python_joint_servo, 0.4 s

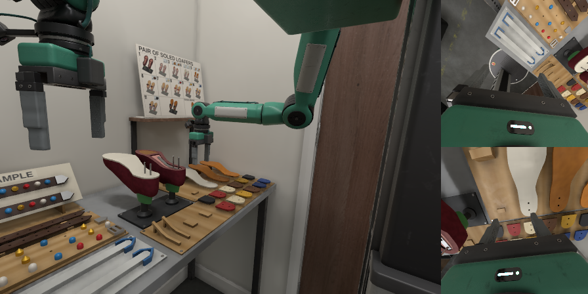R joints 12 28 -17 85 30 -90 11, 529 -359 130, 0 0 -100, 2 -100 0, 71. L joints 47 52 -81 135 -127 89 -69, 340 193 301, 0 0 -100, 50 -86 0, 110. Torso joints 924. Base. Camera -37 343 353, 55 -82 -18, -83 -56 5
right.servo_j([0.215, 0.482, -0.293, 1.491, 0.522, -1.578, 0.196])
right.gripper.move(0.071)
left.servo_j([0.819, 0.916, -1.421, 2.352, -2.209, 1.559, -1.210])
left.gripper.move(0.110)
torso.move(0.924)
base.move(0.000, 0.000, 0.000)

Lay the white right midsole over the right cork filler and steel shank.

right.servo_j([0.224, 0.483, -0.289, 1.282, 0.528, -1.403, 0.089])
